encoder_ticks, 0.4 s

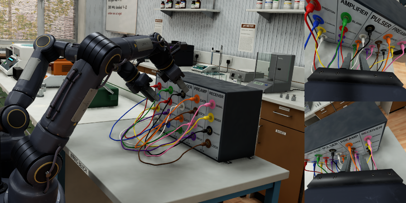R joints -12 26 21 74 -51 53 -126, 624 -91 266, 71 7 -70, -13 -97 -23, 26. L joints 14 32 55 91 -75 51 -105, 599 67 191, 71 -16 -68, 7 -95 31, 26. Torso joints 437. Base. Camera -159 -1134 496, 52 83 -22, 85 -52 7
1909,2338,2288,2889,1472,2657,616,26,2202,2412,2678,3086,1192,2625,848,26,437,0,0,2048

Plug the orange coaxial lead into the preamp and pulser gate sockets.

1805,2282,2247,2955,1376,2817,731,26,2085,2334,2640,3078,1205,2868,886,26,437,0,0,2048
